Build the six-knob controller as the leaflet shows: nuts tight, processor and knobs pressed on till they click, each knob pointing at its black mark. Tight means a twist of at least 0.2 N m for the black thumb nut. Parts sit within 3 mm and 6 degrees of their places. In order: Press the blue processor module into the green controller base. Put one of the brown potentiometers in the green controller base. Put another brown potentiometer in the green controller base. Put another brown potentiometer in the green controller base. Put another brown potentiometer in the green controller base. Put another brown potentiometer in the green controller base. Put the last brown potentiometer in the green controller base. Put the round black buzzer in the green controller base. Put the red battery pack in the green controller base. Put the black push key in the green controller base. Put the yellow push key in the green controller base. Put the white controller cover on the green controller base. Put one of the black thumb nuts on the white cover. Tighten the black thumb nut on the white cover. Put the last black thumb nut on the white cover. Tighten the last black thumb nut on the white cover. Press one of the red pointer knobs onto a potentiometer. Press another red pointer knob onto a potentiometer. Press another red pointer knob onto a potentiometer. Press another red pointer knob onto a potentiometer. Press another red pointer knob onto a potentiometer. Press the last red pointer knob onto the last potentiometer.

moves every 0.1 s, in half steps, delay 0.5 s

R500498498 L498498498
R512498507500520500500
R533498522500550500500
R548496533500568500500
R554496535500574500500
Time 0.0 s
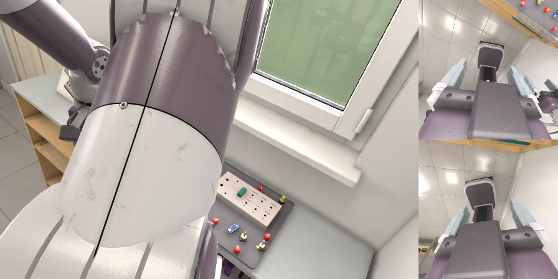C539 R505638319500600499594500465094e501514298 L457612361500600500594500466094e428507320

R554496535502578498500
R552496535502578498500
R552496535500578498500
R554496535500578498500
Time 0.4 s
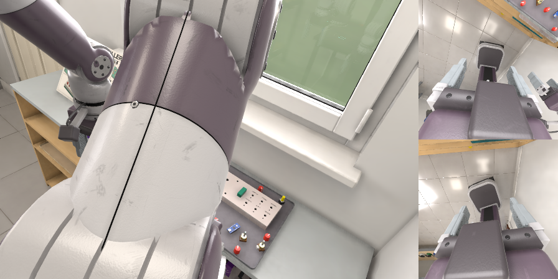C539 R511637324499600499579500438094e505515299 L457612361500600500594500466094e428507320

R554496535502578498500
R554496535502576498500
R552496535502576500500
R550496535502572500500
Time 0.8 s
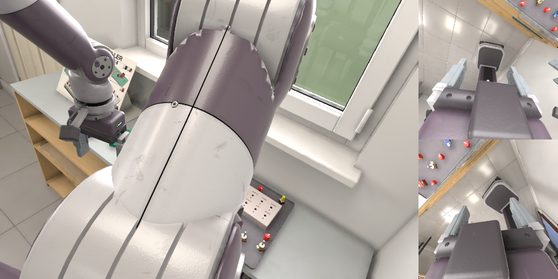C539 R523637331499600499531500405094e511518301 L457612360500600500594500466094e428507320

R537498524500554498500
R515498511500524498500
hold
hold
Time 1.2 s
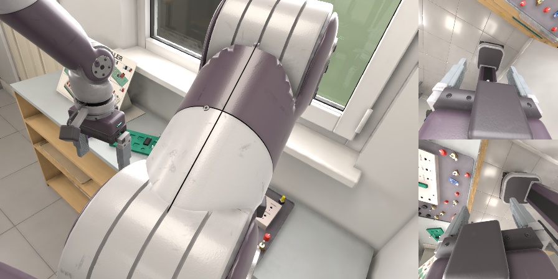C539 R535636339499600500473500404094e517521304 L457612361500600500594500466094e428507320

hold
hold
R498498498
R496498496
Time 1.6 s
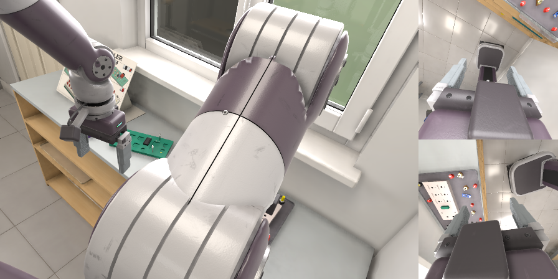C539 R540637343500600500451499413094e520524306 L457612361500600500594500466094e428507320

hold
hold
hold
L500500498
R498506500e500508502 L500508498e502510502
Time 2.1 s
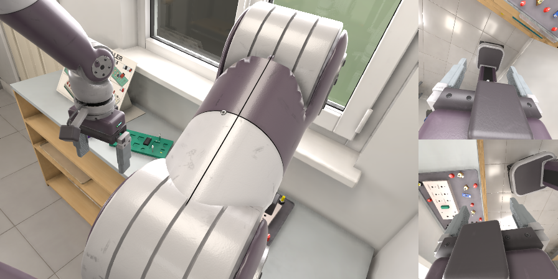C539 R540636343500600500451500413094e520523305 L457612361500600500594500466094e428507320

R498520498e500524502 L498522498e500524502
R498536498e500538502 L498536500e500538502
R500546500e502546504 L498546500e502544504
R500550500e504548506 L498550498e504546506
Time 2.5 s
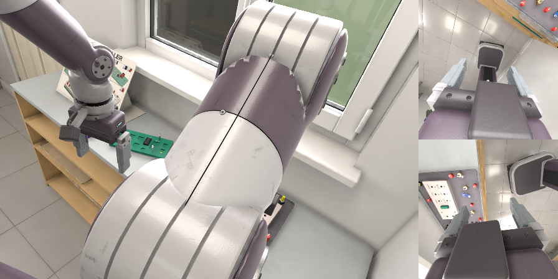C539 R540636342500600500451500413094e519523305 L457612360500600500594500466094e428507320

R500544498e502544502 L498544498e502542502
R498538498e500540500 L498538498e500542500
R498536498e500540500 L498538498e500542500
R498540498e500544500 L498542498e502542502
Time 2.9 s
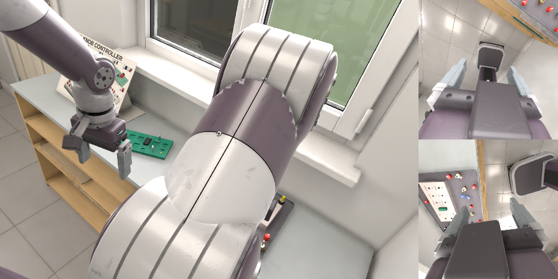C539 R540644342500600500451500413094e520530306 L457620361500600500594500466094e428514320

R498536500e500542500 L500538500e500540500
R498538500e500540500 L500536500e500540500
R498536498e500540500 L498536498e500540500
R500528498e498534496 L498530498e496536496
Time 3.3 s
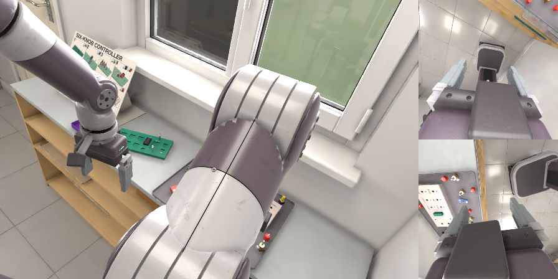C539 R540654342500600500451500413094e520540306 L457629360500600500594500466094e428523320

R498514498e498522496 L498514498e496524494
hold
hold
hold
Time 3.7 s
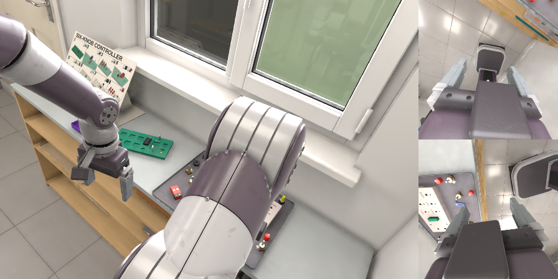C539 R540662343500600500451500413094e520549306 L457638361500600500594500466094e428532320

R500500500
hold
B502502499
B506507497
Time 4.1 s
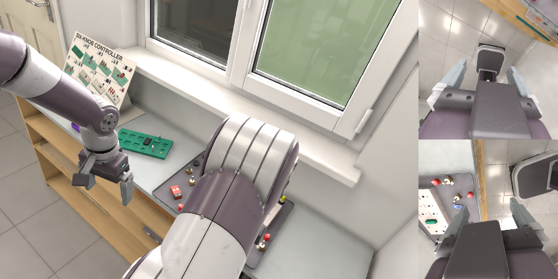C539 R540664342500600500451500413094e519551305 L457640360500600500594500466094e428535320

B511514494
B516520491
B522527489
B526532487
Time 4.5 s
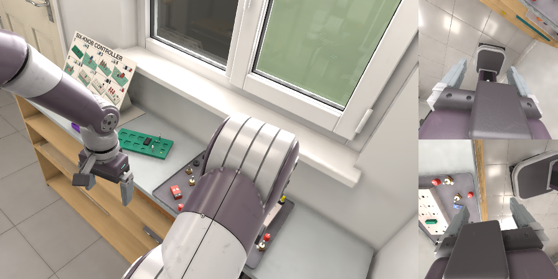C539 R540664343500600500451500413094e519551306 L457640361500600500594500466094e428535320

B531537484
B535542482
B538546480
B541549479
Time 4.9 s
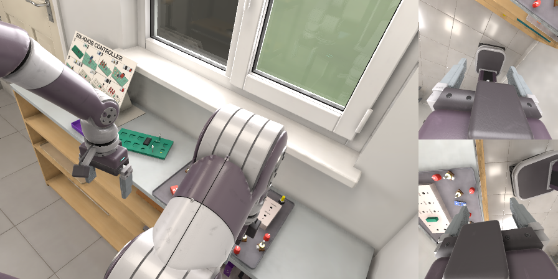C539 R536664349500600500449500414094e515551313 L454640369500600500593500463094e424535330

B543551478
B545553477
B546554477
B546555477
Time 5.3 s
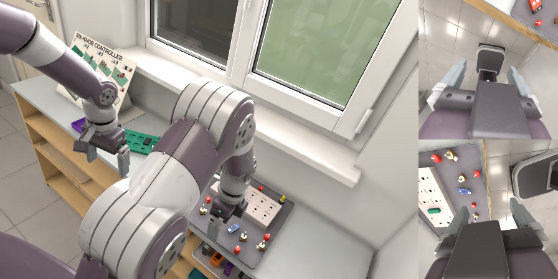C539 R530664364500600500445500417094e507551329 L449640389500600500591500459094e416535351

B544554477
B543552478
B542550479
B539547480
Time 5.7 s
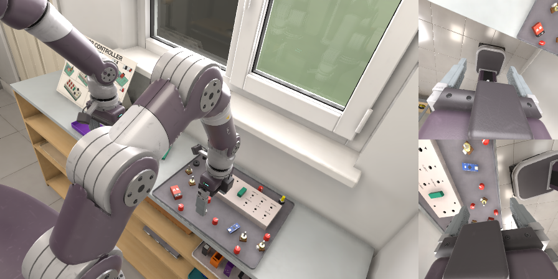C539 R523664382500600500440500420094e500551345 L444640411500600500588500453094e410535371

B537544481
B533539483
B528534485
B524529487
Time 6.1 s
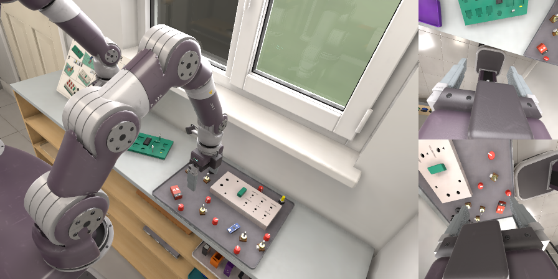C539 R516664405500600500434500425094e489551373 L439640440500600500585500447094e402535406

B519522490
B514516493
B508510496
hold
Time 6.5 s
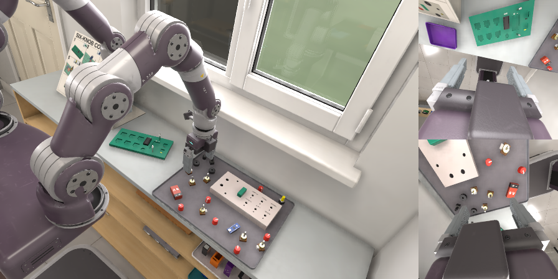C539 R513664421500600500430500429094e483551390 L438640460500600500582500442094e399535428

hold
hold
hold
hold
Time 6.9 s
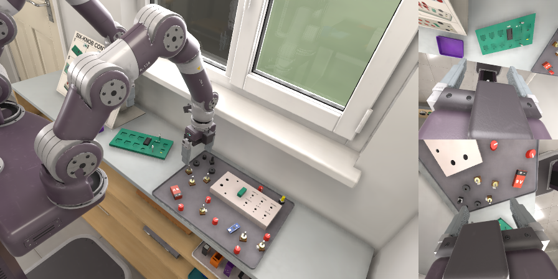C539 R512664428500600500428500430094e482551397 L437640468500600500580500440094e398535437

hold
hold
hold
R515502475500524500460
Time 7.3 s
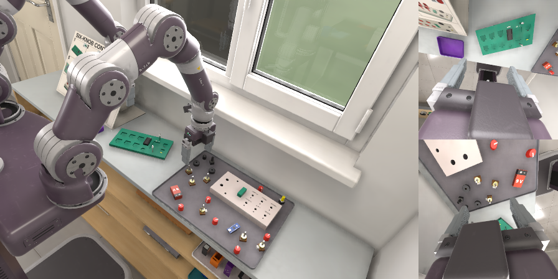C539 R512664427500600500428500430094e482551397 L438640468500600500580500440094e398535437

R533506448500548500460
R544508430500564500460
R546508425500570500472
R546510423500574500500
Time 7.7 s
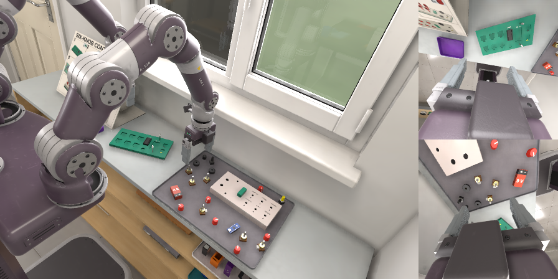C539 R512664427500600500428500430094e482551397 L438640468500600500580500440094e398535437

R549510421500574498500
R548510423498574498500
R551508421498576500500
R551508421500576500500
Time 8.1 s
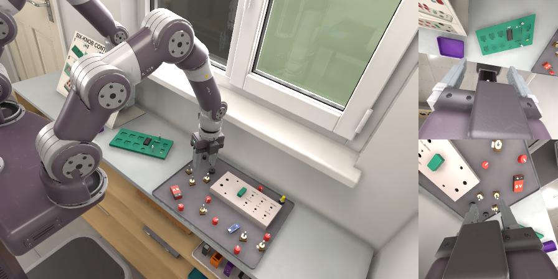C539 R519666416499600500408500461035e486551393 L438640468500600500580500440094e398535437

R551510421500574498500
R548512423498574498500
R546514425498572500500
R535526442498556500500
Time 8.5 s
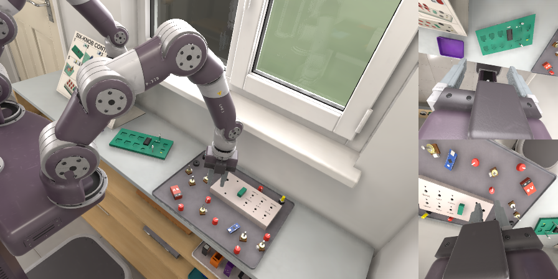C539 R529668400499600500401499515030e493553384 L438640468500600500580500440094e398535437

R524534461498538498500
R511524481498522498500
hold
hold
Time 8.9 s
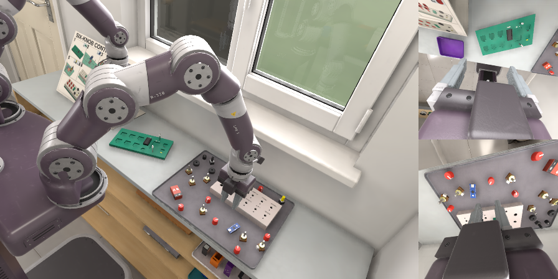C539 R541671383499600501425499566030e500556374 L438640468500600500580500440094e398535437

hold
hold
hold
R500514496500496500496
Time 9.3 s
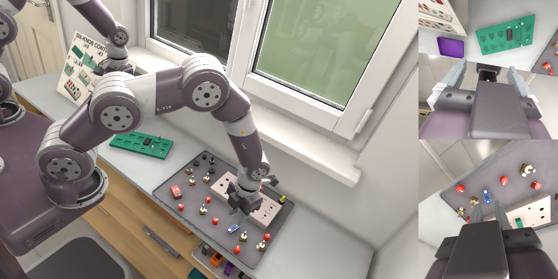C539 R545677376499600501443499582030e506562369 L438640468500600500580500440094e398535437

R500530494500494500500
R498538496500494500500
R498538498
R498536500
R498534500
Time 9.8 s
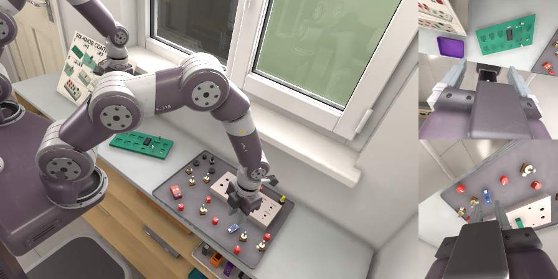C539 R545677376500600500443500582028e506563369 L438640468500600500580500440094e398535437

R496520500
hold
R498498500
hold
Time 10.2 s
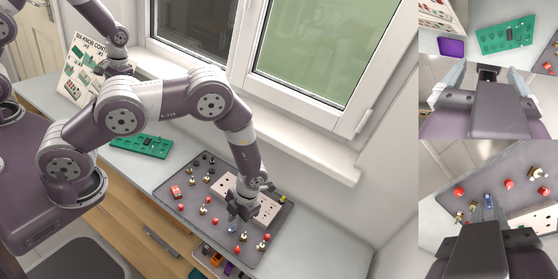C539 R546686375499600500440499580026e510570369 L438640468500600500580500440094e398535437

R498498500500498500474
hold
hold
R498496500
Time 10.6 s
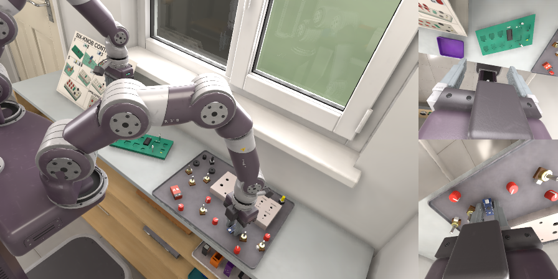C539 R545690375499600500440499580026e511572369 L438640468500600500580500440094e398535437

R498490500 L494502502
R498464500 L483516509
R496434502500496498500 L469534520
R481424517498470500500 L452552531
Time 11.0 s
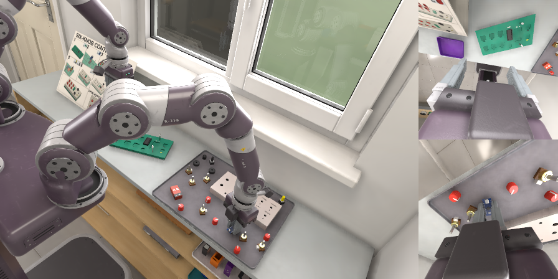C539 R545690375499600500439499579017e511572369 L438640468500600500580500440094e398535437

R464430534498442502500 L442564539
R451452549500428502500 L438570541
R442472561500422502500 L440568539
R436488566500420502500 L450558533
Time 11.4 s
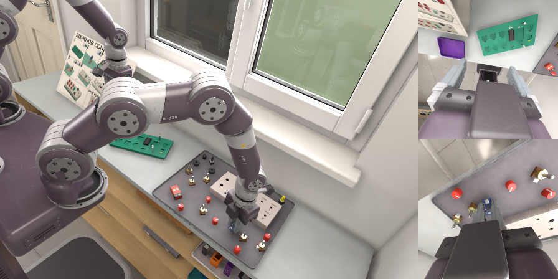C539 R545683375500600500438500579017e508566369 L435644470500600500580500440094e398536440

R434494566500420502500 L462542526
R434496566502422502500 L477522513
R434496566502422502500
R434496566502420500500
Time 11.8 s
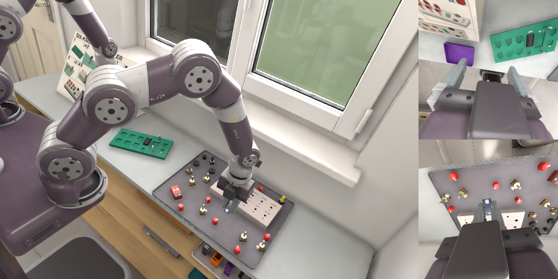C539 R536672385500600499408501540017e499556375 L422659478500600499580499441094e399543451

R434496566502422502500
R436496566500422502500 L498500500
R436496568500420502500
R434496568500420502500
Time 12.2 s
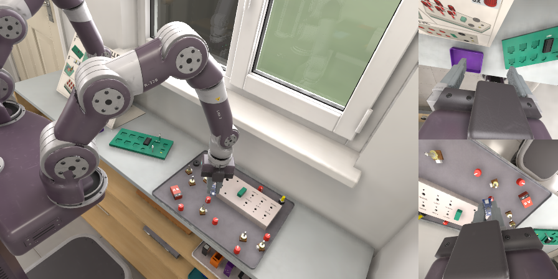C539 R523671400500600499402500483017e492553384 L417665482500600500580500440094e398546456

R434496566502422502500
R436496566502422502500
R434496568502420502500
R434498566500422502500
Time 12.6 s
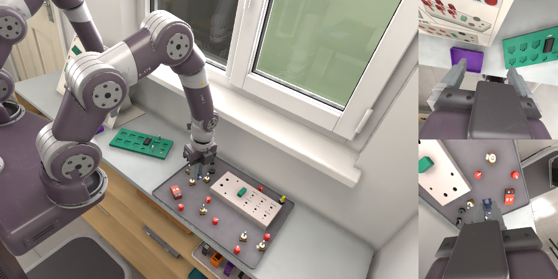C539 R510670414501600499428500431017e484552393 L417665482500600500580500440094e398546456

R434498566500422500500
R436496566502420500500
R436496566500420502500
R436496566500422502500
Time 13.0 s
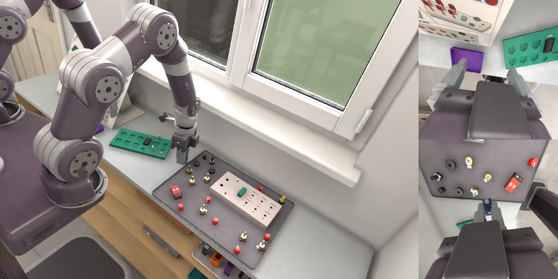C539 R496670429501600499478499402017e475552401 L417665482500600500580500440094e398546456

R436496568500420502500
R434498566500420502500
R434500566502422502500
R436510566502420502500
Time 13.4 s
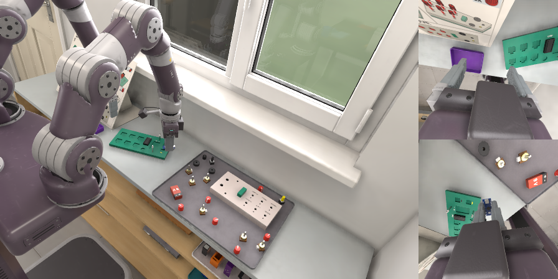C539 R483669443501600499536498407017e466553409 L417665482500600500580500440094e398546456

R442522561500424502500
R462542538500448500500
R483554517502474500500
R496548504
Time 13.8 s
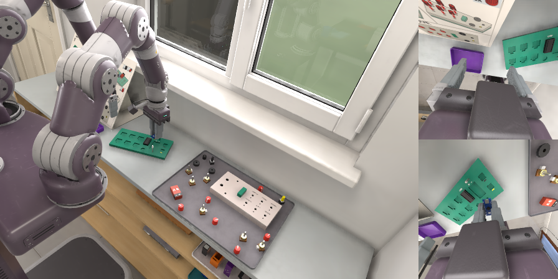C539 R469669458501600499581499442017e457557416 L417665482500600500580500440094e398546456

R500534498502496500500
R500520496
hold
hold
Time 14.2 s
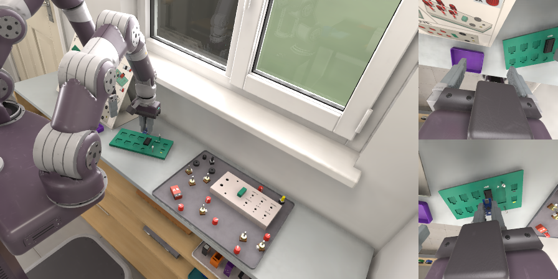C539 R461677467501600498597499477017e453566424 L417665482500600500580500440094e398546456

R500500498
hold
hold
hold
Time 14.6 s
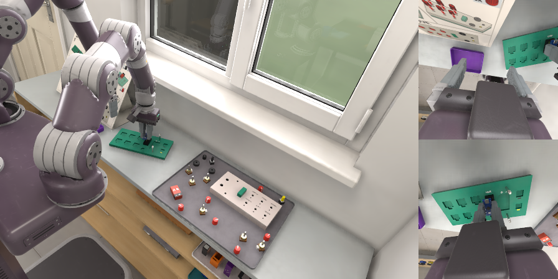C539 R461682467501600499598499479017e453569425 L417665482500600500580500440094e398546455

hold
L500496498
R502498498 L500496496
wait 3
R502502494
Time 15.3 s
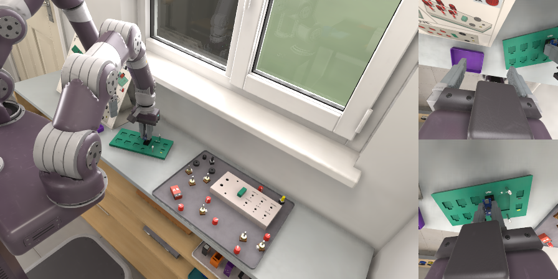C539 R461683467501600499598499479017e453570425 L417665482500600500580500440094e398546455

R506506492500502502500
R506506494
R502504496
R500504498
R498506498
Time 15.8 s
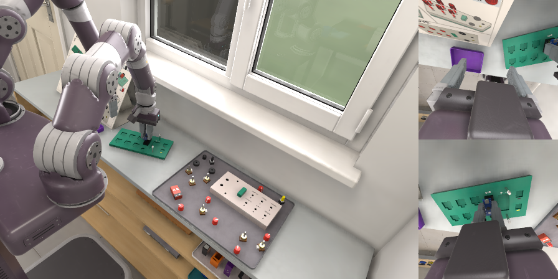C539 R461683467501600499598499479017e453570425 L417664482500600500580500440094e398546455

R500508498
R500510498
hold
hold
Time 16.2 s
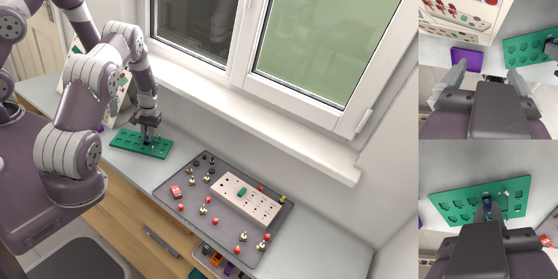C539 R462684466500600499598500478017e454570425 L417664482500600500580500440094e398546455

R500506498
hold
hold
R500512498
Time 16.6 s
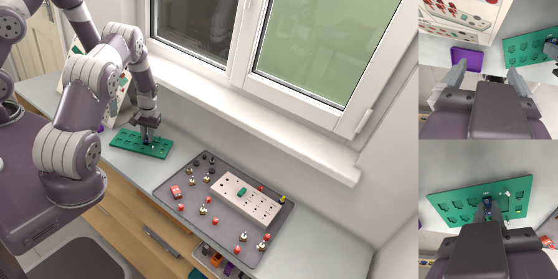C539 R462685466500600499598500478017e454572426 L417664482500600500580500440094e398546455

R500516498
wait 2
R500504498
R500498498
R500496498
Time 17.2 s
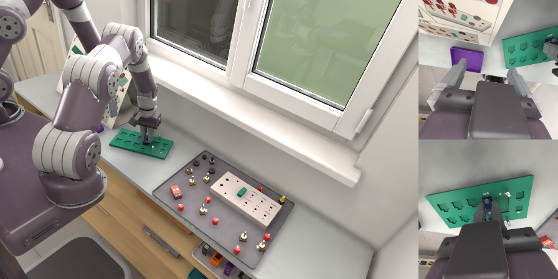C539 R462686466500600499598500478017e455572426 L417664482500600500580500440094e398546455

hold
hold
R500496498500500500514
R500496498500500500507
hold
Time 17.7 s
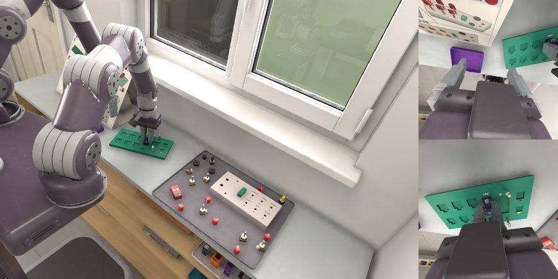C539 R462686466500600499598500478017e455572426 L417665482500600500580500440094e398546455

hold
R500482498
R500452498
R513430485500510500500
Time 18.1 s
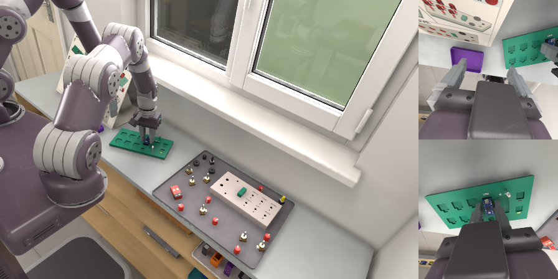C539 R462686466500600499598500478025e455572426 L417664482500600500580500440094e398546455

R534426458500530500500
R560442433500546500500
R577470416500552500500
R585492407498554500500
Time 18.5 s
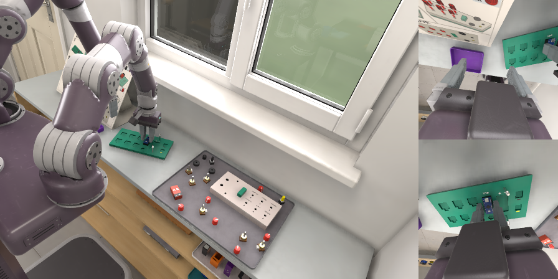C539 R462681466500600499598500478024e454568424 L417664482500600500580500440094e398546455

R586502405498554500500
R586504405498554498500
R588502403498556498500
R586502403498554500500e561490457 Le500500498
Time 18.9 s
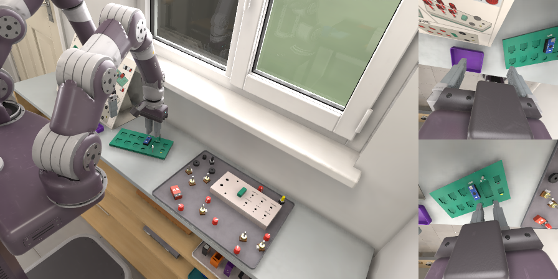C539 R474670454500600500587500451024e461556414 L417664482500600500580500440094e398546455

R586502405498554500500
R586502405498554498500
R586502405498554498500
R586502405498554498500
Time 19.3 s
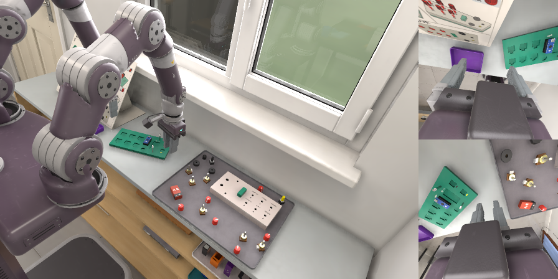C539 R492670434499600500561500421024e472553404 L417664482500600500580500440094e398546455

R586502403498556498500
R586502405498554498500
R586502405498554498500
R586502405498554498500
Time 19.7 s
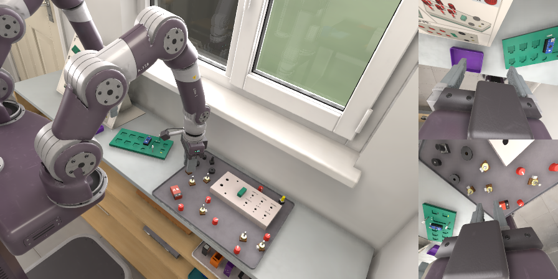C539 R510671414499600500525501403024e485552393 L417664482500600500580500440094e398546455

R586502403498556500500
R584504405498554500500
R581506408498552498500
R568514424498544498500
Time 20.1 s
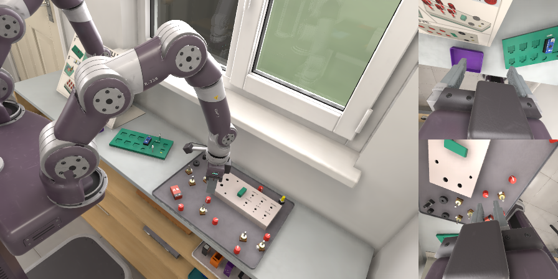C539 R527671396499600501490501400024e493553383 L417664482500600500580500440094e398546455

R543528448498530498500
R524528471498518498500
R507514488
hold
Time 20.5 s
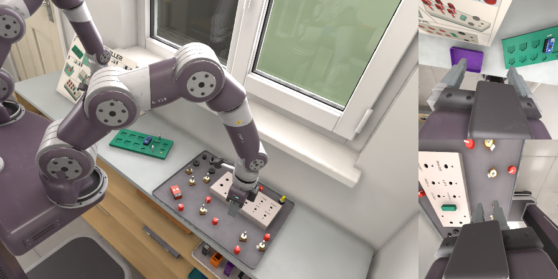C539 R547672374499600501448500415024e505560367 L418664482500600500580500440094e398546455

hold
hold
hold
hold
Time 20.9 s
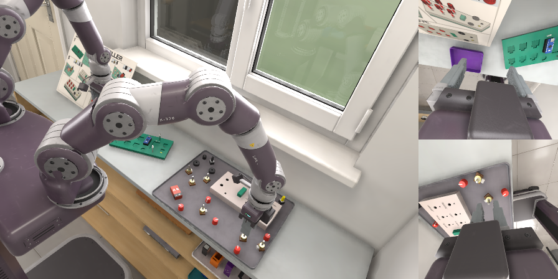C539 R553677367499600500436500423024e509566363 L418664482500600500580500440094e398546455

R498498502
hold
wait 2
R498514500500500500496
R496530500
